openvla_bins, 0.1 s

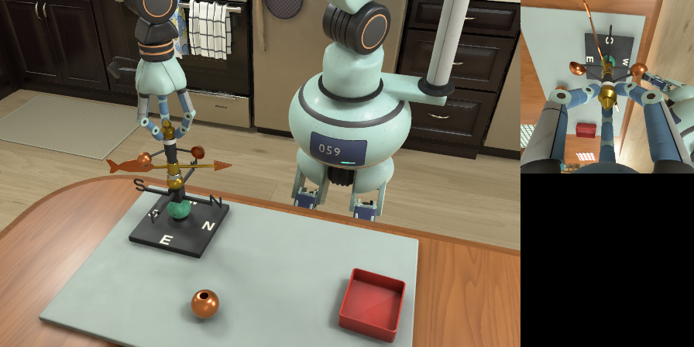R -181 -86 895, 0 81 58, 70 -42 58, 26, tips 0 -20 147, 18 11 147, -18 10 147. Base. Camera 720, -1 -81 -59

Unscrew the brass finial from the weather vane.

128 128 128 128 125 126 17 128 130 128 130 129 128 131 127 128 128 128 128
